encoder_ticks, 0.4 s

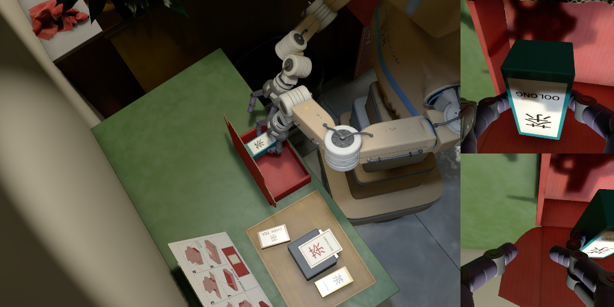R joints 43 -1 -44 89 -48 -78 -13, 515 2 1019, 65 21 -73, -34 94 -3, 32, tips 0 -28 146, 0 20 145. L joints 93 5 -105 80 -67 -18 98, 505 84 988, 42 -4 -91, -35 92 -20, 47, tips 0 35 146, 0 -29 147. Torso joints 601. Base. Camera 511 689 2549, 7 -35 -93, -97 19 -14
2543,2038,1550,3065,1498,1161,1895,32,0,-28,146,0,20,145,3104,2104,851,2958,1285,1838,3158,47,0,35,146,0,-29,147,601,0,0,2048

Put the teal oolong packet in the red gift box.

2549,2030,1544,3056,1506,1160,1898,63,0,-28,146,0,52,147,3044,2080,815,2907,1339,1802,3116,32,0,23,144,0,-19,144,601,0,0,2048
